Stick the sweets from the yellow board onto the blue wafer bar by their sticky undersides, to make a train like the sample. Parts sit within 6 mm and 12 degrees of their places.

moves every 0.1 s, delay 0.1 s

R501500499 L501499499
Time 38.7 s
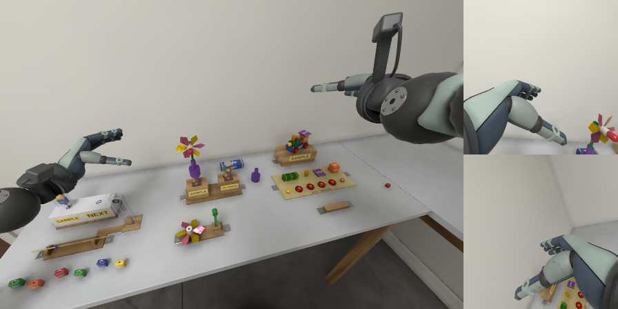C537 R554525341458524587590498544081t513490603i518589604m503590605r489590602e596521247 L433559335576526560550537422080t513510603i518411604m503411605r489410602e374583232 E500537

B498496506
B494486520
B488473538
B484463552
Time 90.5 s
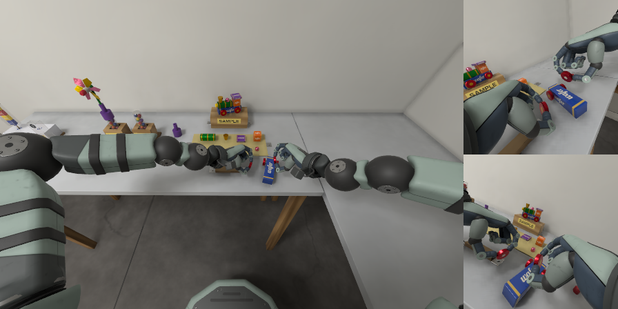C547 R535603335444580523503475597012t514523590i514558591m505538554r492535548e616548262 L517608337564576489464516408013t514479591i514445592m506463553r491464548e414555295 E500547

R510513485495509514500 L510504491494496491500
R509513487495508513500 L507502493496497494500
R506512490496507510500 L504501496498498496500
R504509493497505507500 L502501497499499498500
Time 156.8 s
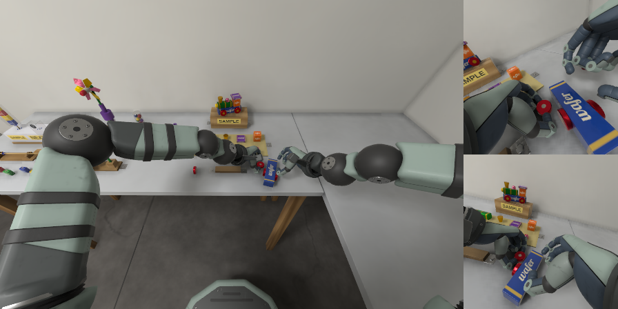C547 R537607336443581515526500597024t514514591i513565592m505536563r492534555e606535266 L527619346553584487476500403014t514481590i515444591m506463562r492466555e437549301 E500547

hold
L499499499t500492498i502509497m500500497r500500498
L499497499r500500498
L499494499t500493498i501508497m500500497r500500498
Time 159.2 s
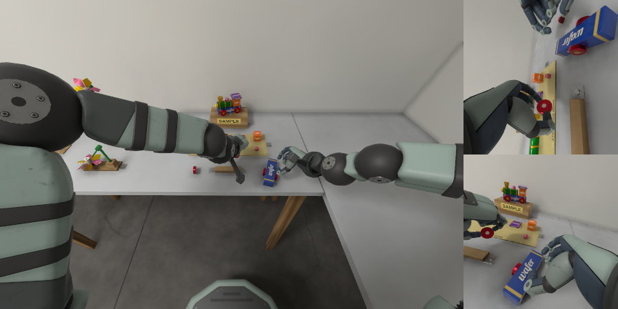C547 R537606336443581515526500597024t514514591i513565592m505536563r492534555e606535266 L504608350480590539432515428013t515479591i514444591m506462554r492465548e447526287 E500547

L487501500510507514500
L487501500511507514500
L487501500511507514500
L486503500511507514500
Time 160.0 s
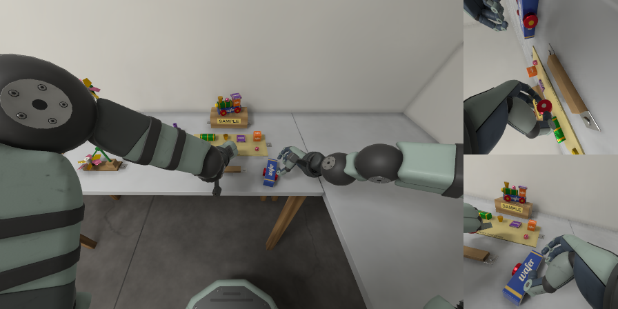C547 R537606336443581515526500597024t514514591i513565592m505536563r492534555e606535266 L492609352459561568415503447013t515479591i514444591m506462554r492465548e454523284 E500547

L495502499504502505500
L496501500502501503500
hold
L499500499501500500500
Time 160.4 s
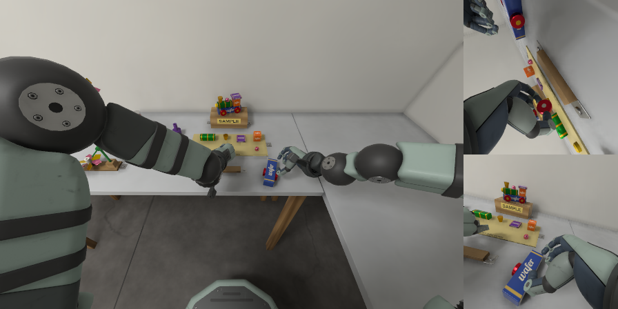C547 R537606336443581515526500597024t514514591i513565592m505536563r492534555e606535266 L490610353458555572414500450013t515479591i514444591m506462554r492465548e455523284 E500547

hold
Lt499497498i501505499r500499500
L499499499
hold
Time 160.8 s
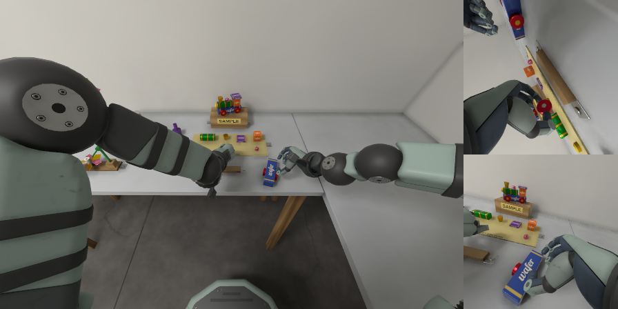C547 R537606336443581515526500597024t514514591i513565592m505536563r492534555e606535266 L490610353458554573414500450013t515479591i514444592m506462554r492465548e456524284 E500547

hold
L499504499498500499500
L499509498497500499500
L499510499498500499500
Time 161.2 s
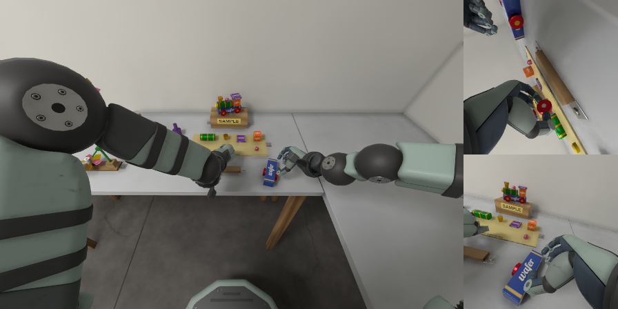C547 R537606336443581515526500597024t514514591i513565592m505536563r492534555e606535266 L490611353458556572414500450013t514479591i515444592m506462554r492464548e455524284 E500547

L499508499
L499505499
L500504499
L500503499
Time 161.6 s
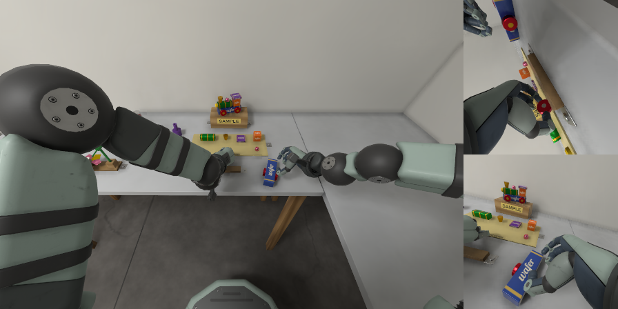C547 R537606336443581515526500597024t514514591i513565592m505536563r492534555e606535266 L490614352458557571414500450013t514479591i515444592m506462554r492464548e456526286 E500547

L499501499
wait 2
L499500499
L499501499
hold
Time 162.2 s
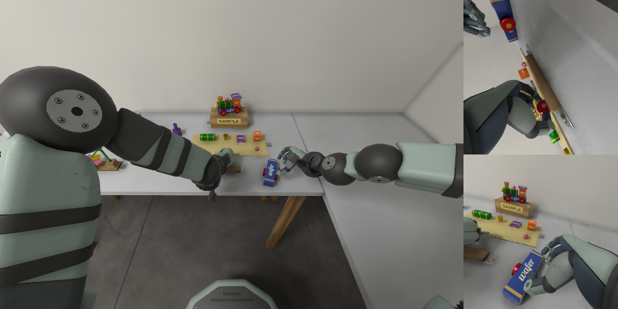C547 R537606336443581515526500597024t514514591i513565592m505536563r492534555e606535266 L490615352458557571414500450013t514479591i515444592m506462554r492464548e456526287 E500547

hold
Li501506497
Lt501496498i501507497r500500499
Li501506498
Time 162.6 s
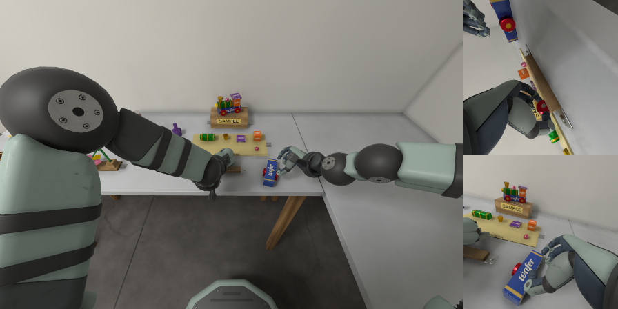C547 R537606336443581515526500597024t514514591i513565592m505536563r492534555e606535266 L490615352458557571414500450013t514479591i515444592m506462554r492464548e456527287 E500547

Lt500499500i500502500r499500500
Lt500501500i500500501r500500501
Li500499500
Lt500501500
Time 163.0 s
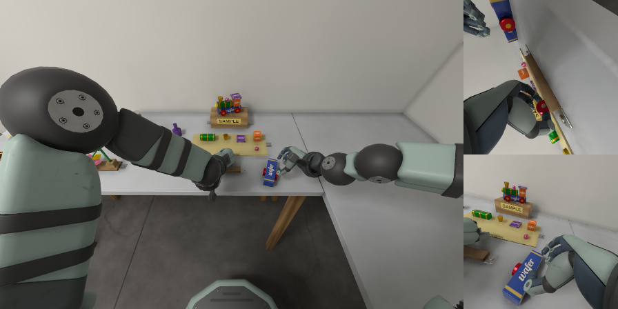C547 R537606336443581515526500597024t514514591i513565592m505536563r492534555e606535266 L490615352458557571414500450013t514479591i514443593m506462554r491464548e456527287 E500547

Lt500501500i500499500
Lt500504500i500497500
Lt499508500i499492499m500501503r500501502
Lt499506500i499493499m500501505r500501504
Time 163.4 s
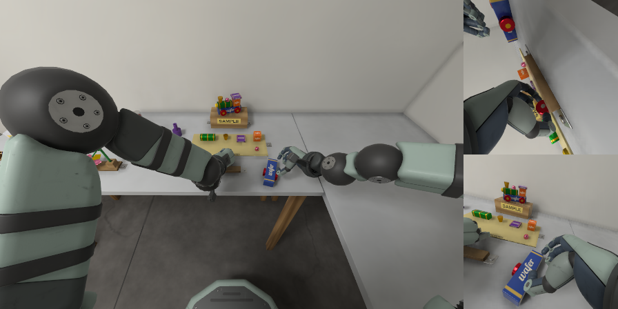C547 R537606336443581515526500597024t514514591i513565592m505536563r492534555e606535266 L490615352458557571414500450016t514481591i514441592m506462554r492464548e456527287 E500547

L500499499t499502499i499496499m500501506r500502505
L500498499t500499500m500500505r500501504
L500491499i500501500r500501503
L499482499500500499500m500500502
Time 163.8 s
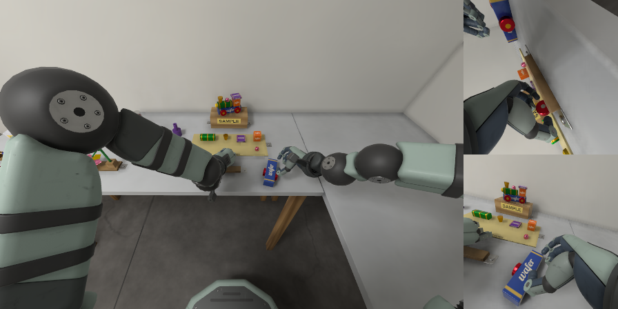C547 R537606336443581515526500597024t514514591i513565592m505536563r492534555e606535266 L490615352458557571414500450024t513486590i513435591m506463560r492466553e456527287 E500547

L500477498499500498500
L502476498498500497500r500500501e487488490
L505482497495498493500e485492494
L507489496492496488500
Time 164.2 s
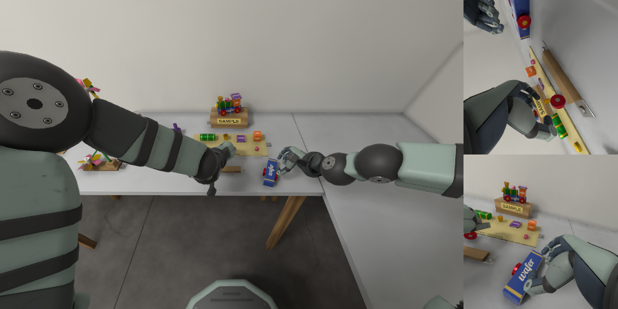C547 R537606336443581515525500597024t514514591i513565592m505536563r492534555e606535266 L490607352460559570414501450023t513485591i513436591m506463562r492467555e453522282 E500547

L510494495490496486500
L512496494489496485500
L511497494489495485500
L509498496489495485500
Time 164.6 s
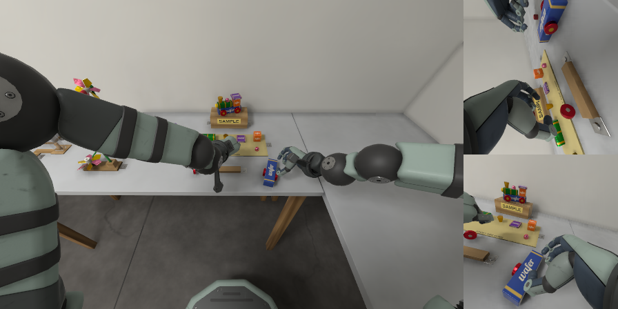C547 R537607336443581515526500597024t514514591i513565592m505536563r492534555e606535266 L495604350469575559418510444023t513485591i513436591m506463562r492466556e446521282 E500547

L508498496489496484500
L508499496489496484500
L509500495489496485500
L510500495489495485500
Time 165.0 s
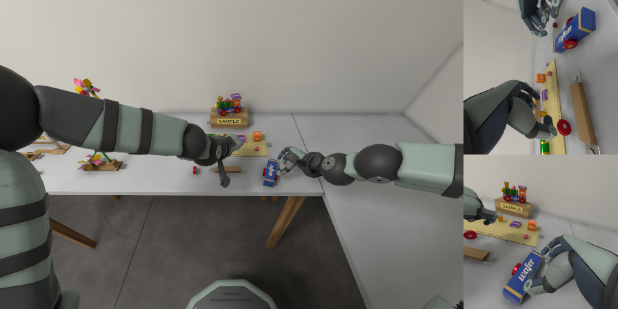C547 R537607336443581515526500597024t514514591i513565592m505536563r492534555e606535266 L500604348484588544425518437023t513485591i513436591m506463562r492466556e440522283 E500547

L509500495489495485500
L509501495489496485500
L509500495490496484500
L509501495489495485500
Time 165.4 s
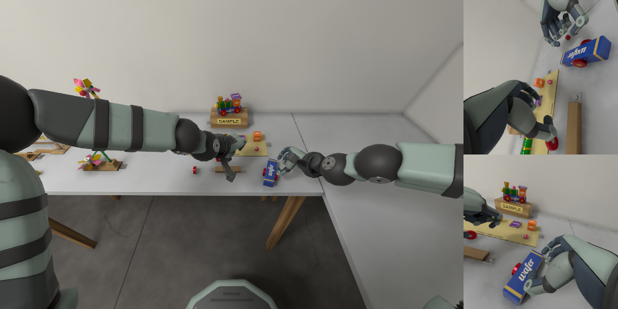C547 R537607336443581515526500597024t514514591i513565592m505536563r492534555e606535266 L505605346502596528434522429023t513485591i513436591m506463562r492466556e435526285 E500547

L509501495489495485500
L510502495489496485500
L509502495490496485500e486518509
L509502495490496485500
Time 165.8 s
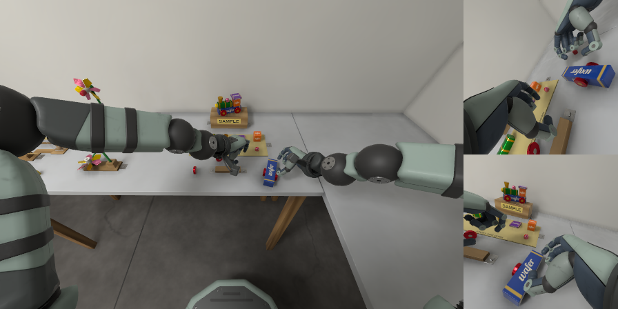C547 R537607336443581515526500597024t514514591i513565592m505536563r492534555e606535266 L510606344522597513444524420023t513485591i513436591m506463562r492466556e430531288 E500547

L509503495489495484500
L509503495489495484500
L508503495489496485500
L508503495490496485500
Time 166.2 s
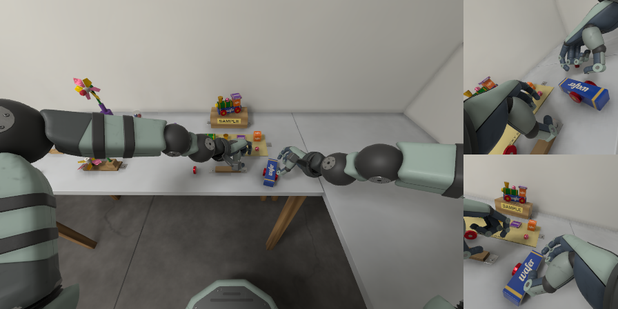C547 R537606336443581515526500597024t514514591i513565592m505536563r492534555e607535266 L514607341544590500455522413023t513485591i513436591m506463562r492466556e424538292 E500547

L509504495489495485500
L511506494489496485500
L511507494490496486500
L509507494491496487500
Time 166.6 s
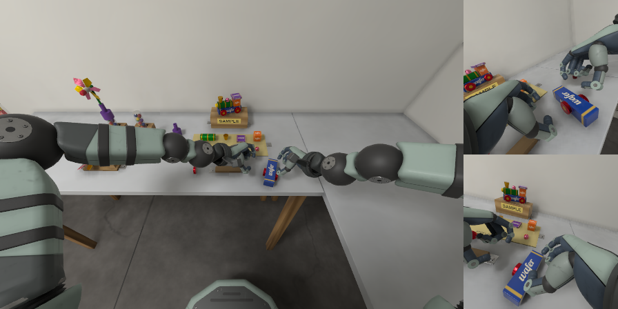C547 R537606336443581515526500597024t514514591i513565592m505536563r492534555e607535266 L519608339562578490465516408023t513485591i513436591m506463562r492466556e421546295 E500547

L506505495493497490500
L504503497496498493500
L502502498498499496500
L501501498498499497500
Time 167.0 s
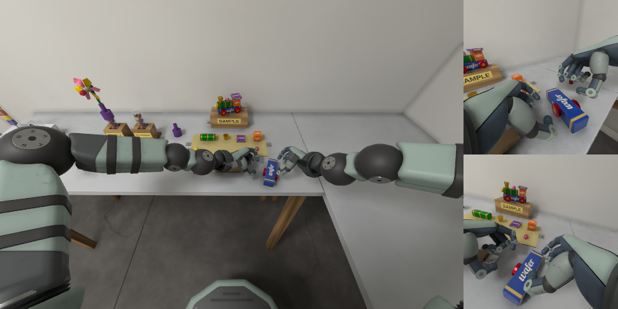C547 R537606336443581515526500597024t514514591i513565592m505536563r492534555e607535266 L523611338574566486471511405023t513485591i513436591m506463562r492466556e420553297 E500547

L500500499
hold
hold
hold
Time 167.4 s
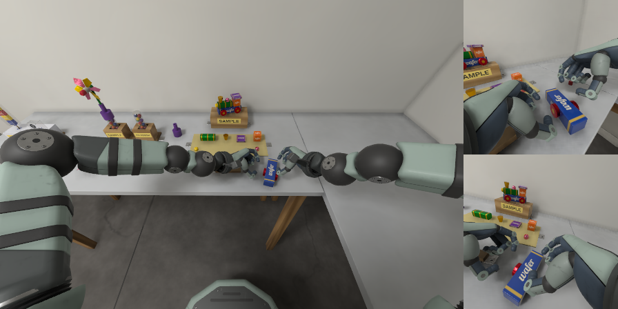C547 R537606336443581515526500597024t514514591i513565592m505536563r492534555e607535266 L523611337576564485473510404023t513485591i513436591m506463562r492466556e419554297 E500547

hold
R493505499500501500500 L504506498
R487510499500502500500 L509512496
R488511499500502500500 L509512497
R492509499500502500500 L507507497
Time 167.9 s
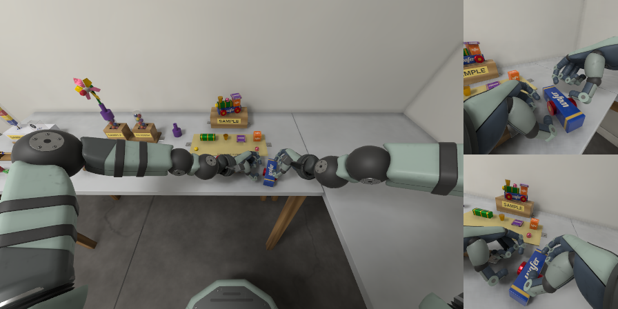C547 R534609336444581516527500596024t514514591i513565592m505536563r492534555e604534269 L526614337575564485472510404023t513485591i513436591m506463562r492466556e421556298 E500547

R495506499 L506502497
R498505499 L506500497
R499505499 L505500497
R500505499 L504500498
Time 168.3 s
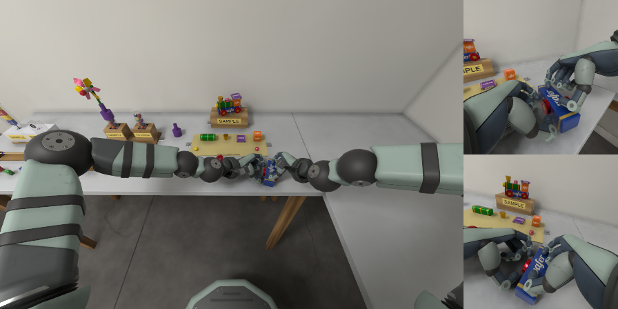C547 R533612336444581517529500596024t514514591i513565592m505536563r492534555e601534272 L528616336575564485472510404023t513485591i513436591m506463562r492466556e424557300 E500547

hold
Ri500501500 L501499499
hold
R500501499t499500500
hold
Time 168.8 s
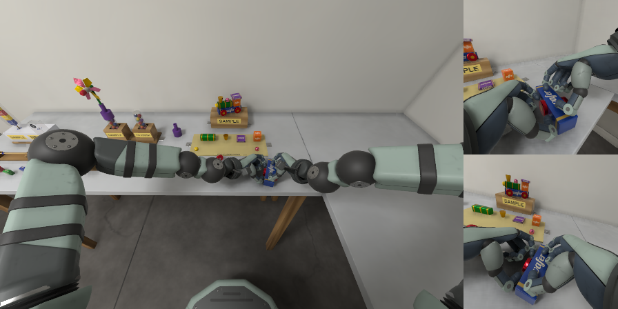C547 R532613336444581517528500596024t514514590i514565591m505536563r492534555e601535273 L530616336575564485473510404023t513485591i513436591m506463562r492466556e425557300 E500547

R500502499
Rt499499500 Lt501500500
Ri500502500
Ri499502500
R500502499 Lt501500499
Rt498499500
Lt500499500i500502500
Ri499501501 Lt500497500i501505500
Rt499499500
Lt501497500i501505500
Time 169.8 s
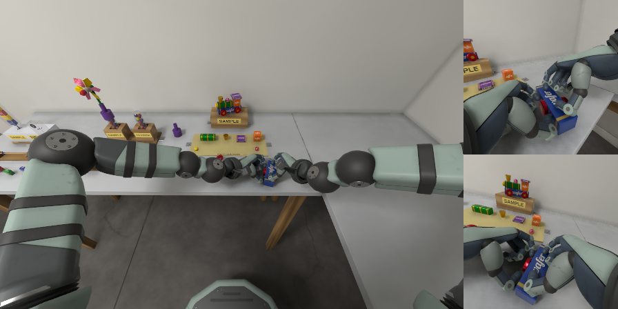C547 R533613336444581517528500596025t514514590i513565591m505536563r492534555e601535273 L530616336576564485473510404020t513484590i514439591m506463562r492466556e425557300 E500547

Rt499499501 Lt500497500i500505500
Lt500497500i500505500
Rt499501500i500498500 Lt500497500i500501500
Rt500504499i501495499m500500498r500500498 Lt501497500i500499500
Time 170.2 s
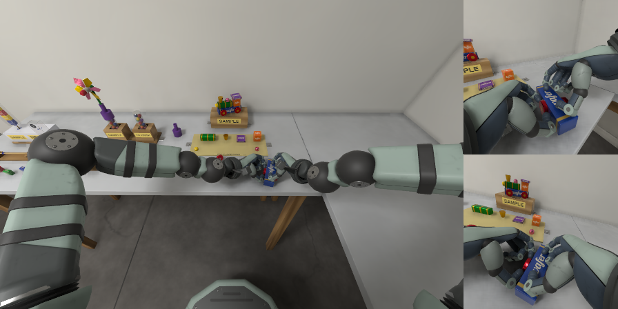C547 R533613336444581517529500596025t514513590i513565591m505536563r492534555e601535273 L529615336576564485473510404014t514480590i514443592m506463562r492466556e425557300 E500547

Rt500506499i501493498m500500497 Lt500501500i500502499
Rt499505500i500496500r500500497 Lt500498499i501506498m500500499r500500499
Rt499498501i499505501m500500502r500500502 Lt500495498i501509497m500500497r500500497
Rt498496501 Lt500496499i501506498
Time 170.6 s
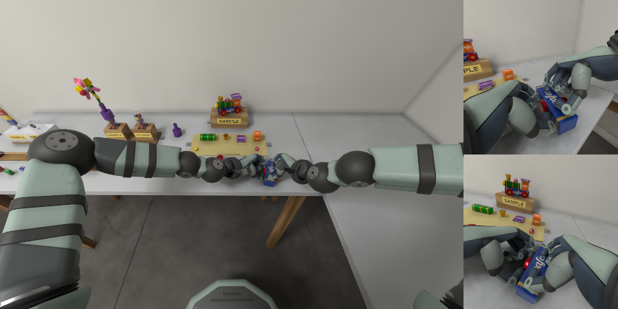C547 R532613336444581517528500596019t515517590i514559590m505537560r492534553e601535273 L529615336576564485473510404013t514479590i514444591m506463561r492466555e425557300 E500547

Rt498495501 Lt500497499i501505498m500500497
Ri499504501 Lt500499500i500503499m500500497r500500498
Rt498496501 Lr500500498
Lt500499499m500500497r500500498
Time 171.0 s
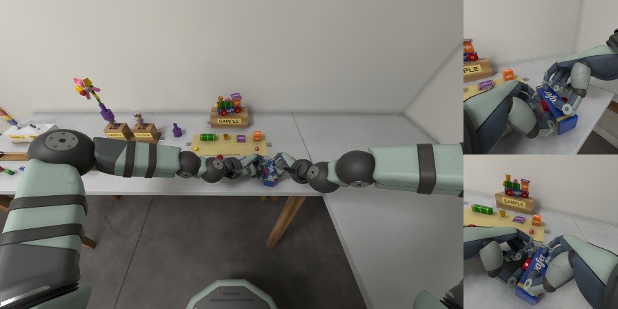C547 R533613336444581517529500596024t514514590i513565591m505537563r492534556e601535273 L530615336575564485472510404012t514479590i514444591m506463557r492466552e425557300 E500547

Ri500502501 Lr500499498
Rt497497500
hold
Rt497497500
Rt498497500i499501501
L500500499
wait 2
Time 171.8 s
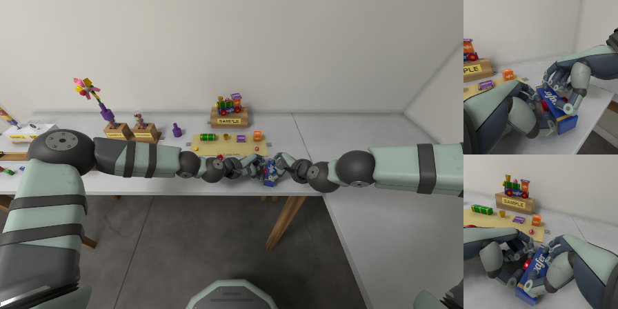C547 R533613336444581517529500596026t513513591i513566591m505537563r492534556e601535273 L530616336576564485473510404013t514479590i514444591m506463555r492465550e425557300 E500547

L500500500
Rt498499500 L500500501
L500499502
L500499502
Rt500499499
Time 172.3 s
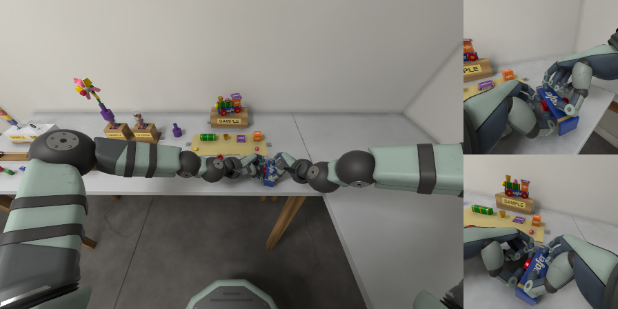C547 R533613336444581517529500596026t513512591i513566592m505537563r492534556e601535273 L530616336575564485473510404013t514479590i514444591m506463555r492465550e426557300 E500547

Ri500500501
hold
hold
Rt500501500 L499498504i501504499r500499499
L500497509501500501500
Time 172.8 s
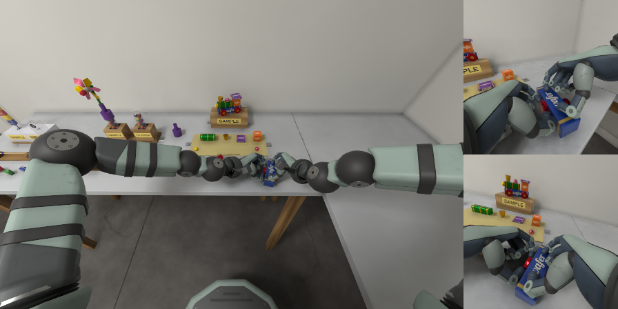C547 R533613336444581517529499596027t514512590i514566592m505537563r492534556e601535273 L530615337575564485472510404013t514479590i514444591m506463555r492465550e426557300 E500547

L502497514501499501500
Rt500501500 L504498516
Ri499500500 L504500514500499501500
L503501510
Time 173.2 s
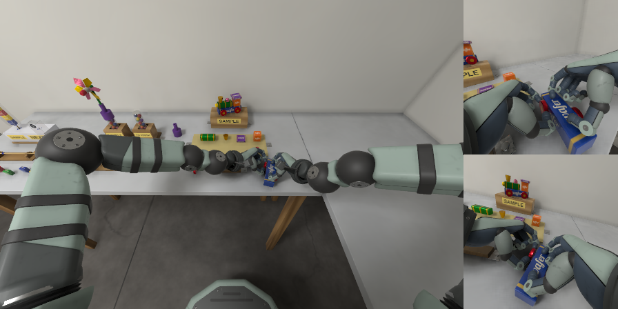C547 R533613336444581517529499596025t514513590i514565592m505537563r492534556e601535273 L531615343575565486473511404013t514479590i515444592m506463555r492464549e428557301 E500547

L502503505
L501504501
hold
Lt500498499m500499499
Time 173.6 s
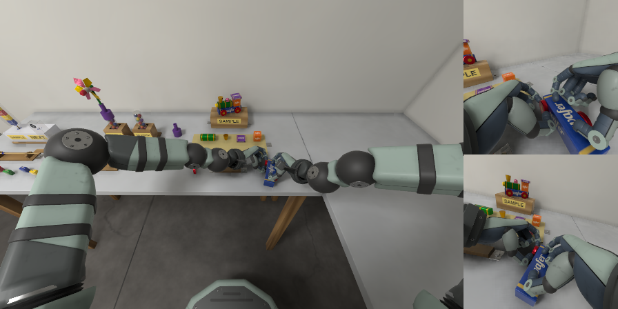C547 R533613336444581517528499596025t514514590i513566591m505537563r492534556e601535273 L532616345575565486474510404012t514479590i515444591m506463555r492464549e430557302 E500547

Ri499499501 Lt500497499i500505498r500500499
Lt500496499i501506498m500499499
Rt499501501 Li501505498
Rt499502500i500497500m500500499r500500499 Lt500499499i501502499
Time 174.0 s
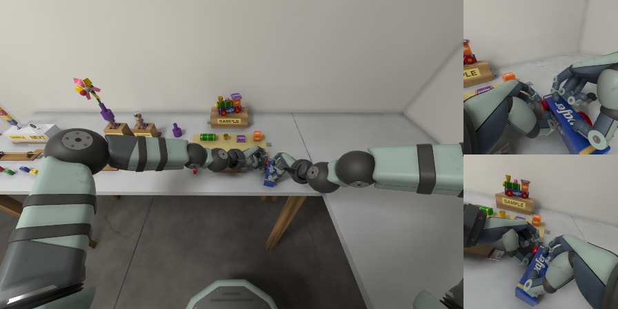C547 R533613336444581517529499596025t514514590i513565591m505537563r492534556e601535273 L532616345575565487474510404013t515479590i515444591m506462554r492464548e430558302 E500547

Rt500506499i501493498m500500497r500500497 Lt500501500i500499500m500501501r500500501
Rt500509498i501490497
Ri501493498m500500497 L500501499t499502500i499499500
Rt500496501i499505502m500500502r500500502 Li499499500
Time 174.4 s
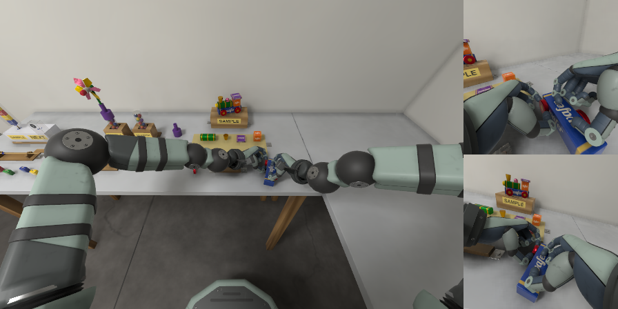C547 R532613336444581517528500596015t515520589i514557589m505537560r492534553e601535273 L532616345574565487474510404014t515480590i515443591m506463555r492464549e430558302 E500547

Rt499492502 Lt499504500i499497500
Rt498491502 Lt499508500i499492500m500500502r500501502
Rt498493501i499505501 Lt499506500m500500505r500501504
Ri499504501 Lt499503500m500500505r500501504
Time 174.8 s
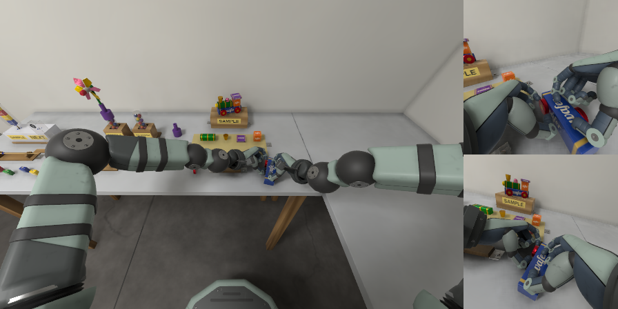C547 R533613336444581517529500596022t515515590i514562591m505537562r492534555e601535273 L532616345574565486474510404023t514486590i514437591m506463556r492465550e430558302 E500547

R499499499i499504501 Li500499500m500500505r500501504
Lt500499500
Lr500500502
R500500499t499500500
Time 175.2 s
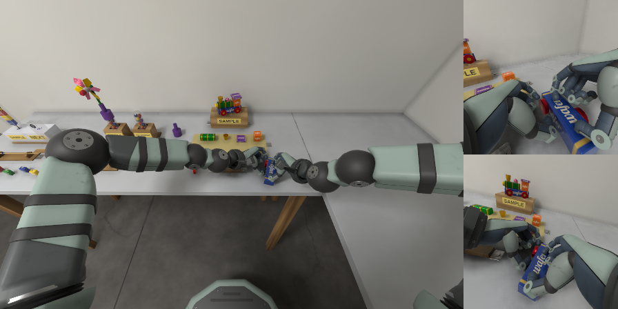C547 R532613336444581517529500596027t513511591i513565592m505537562r492534555e601535273 L532616345574565486474510404025t513486590i513435591m506463562r492466555e430558302 E500547

hold
Rt500501500
R500499499t501502500 L496497500
R501497499 L491494501m500500501
R503490498t500502500i500499500 L488488502
R507482496501500501500 L487482502
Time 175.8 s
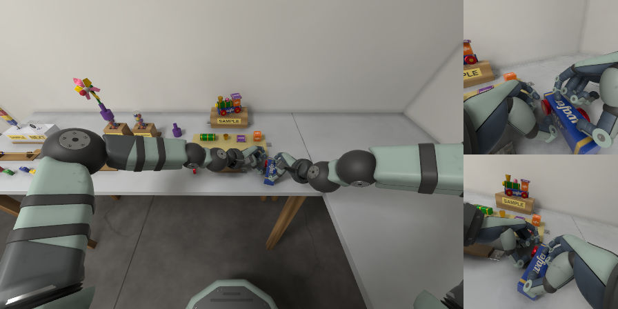C547 R533613336444581517529500596026t514513591i513566592m505537562r492534555e601534272 L530615345574565487474510404024t513486590i513435591m506463562r492466555e429557301 E500547

R512482492503499504500 L491478498500500503500
R516488489506499508500 L496478492500500507500
R517498488509498510500i500499500 L504483484500500511500
R516507488509498511500 L508492478499499515500
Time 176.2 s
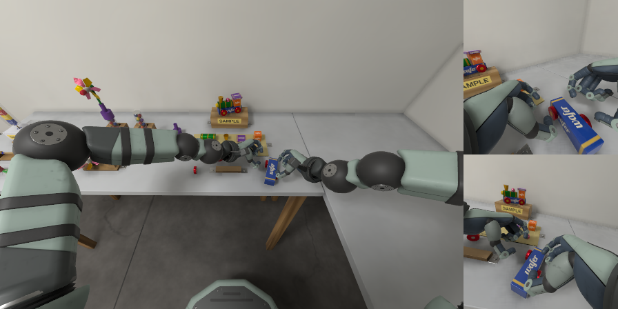C547 R538606333439577519528498596024t514514591i513565592m505537562r492534555e611538263 L527607345572569487473509404024t513486590i513435591m506463563r492466555e427549298 E500547

R512511490507499509500 L508497478499499516500
R508511493505499506500 L506499481500500514500
R504510495504500503500 L504499485500500511500
R502507497502500502500 L502499489500499508500
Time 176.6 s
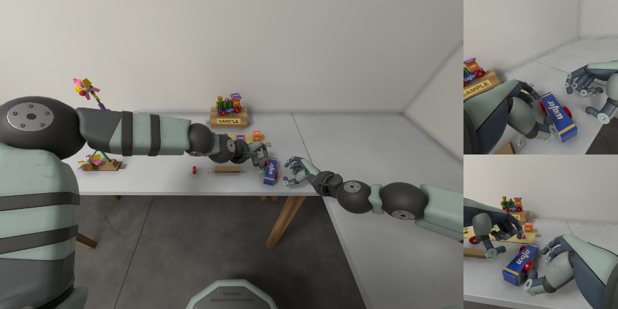C547 R542610330429566526527491596024t514514591i513564592m505537562r492534555e623558253 L529606337556582486473503404024t513486590i513435591m506463563r492466555e435538295 E500547

R501504498501500501500 L501499492500500505500
L501499495500500503500
hold
L500499499
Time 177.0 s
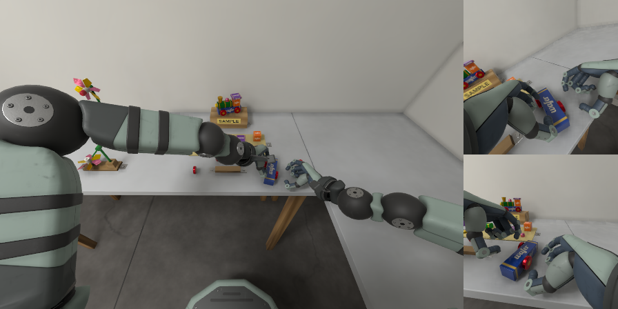C547 R543612329428564527527489596024t514514591i513564592m505537562r492534555e625563251 L530606333548587486473500404024t513486590i513435591m506463563r492466555e440534293 E500547

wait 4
R499499499
R498499499
hold
hold
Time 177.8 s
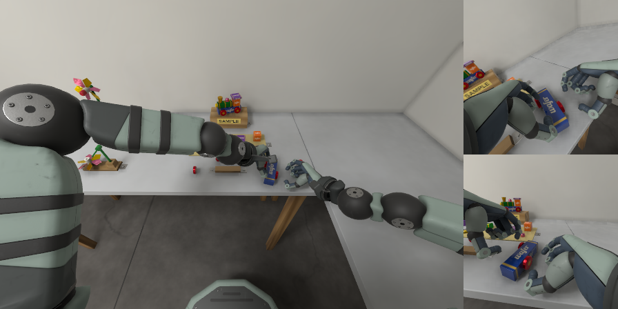C547 R543612329428564527527489596024t514514591i513564592m505537562r492534555e624563251 L530606333548587487473500404024t513486590i513435591m506463563r492466555e441533293 E500547

R499499499
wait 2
R496503501 L503503499
R492510505 L509509499500501500500
R491511507 L511511500
